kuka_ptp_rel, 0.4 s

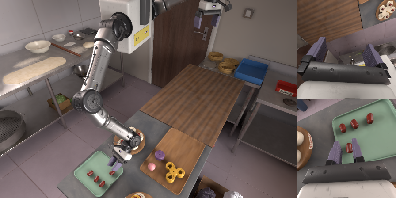R joints 14 61 -74 84 23 -88 -16, 212 -592 864, -26 -78 -57, -93 35 -6, 28. L joints 114 16 -86 96 -66 96 40, 449 -8 1462, 0 -2 -100, -68 -74 2, 94. Torso joints 572. Base. Camera 563 -977 1740, -30 71 -64, 91 41 3

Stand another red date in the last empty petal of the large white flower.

R: PTP_REL {A1 0.50, A2 -0.70, A3 0.18, A4 -1.47, A5 1.88, A6 -0.38, A7 -2.58}
